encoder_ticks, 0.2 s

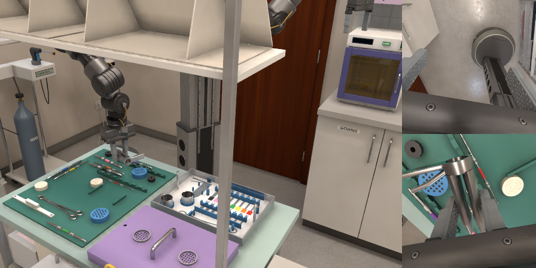R joints 66 103 -103 126 -57 -16 -79, 194 -551 114, 0 0 -100, 12 -99 0, 31. L joints -11 140 26 114 -72 47 139, 399 412 511, 0 0 -100, 0 -100 0, 110. Torso joints 927. Base. Camera 1314 -957 760, -75 50 -43, 55 83 1
2801,3217,878,3485,1401,1863,1150,31,1919,3642,2345,3344,1230,2579,3631,110,927,0,0,2048

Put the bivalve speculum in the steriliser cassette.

2801,3129,920,3518,1341,1841,1063,22,1919,3641,2345,3345,1230,2579,3630,110,927,0,0,2048
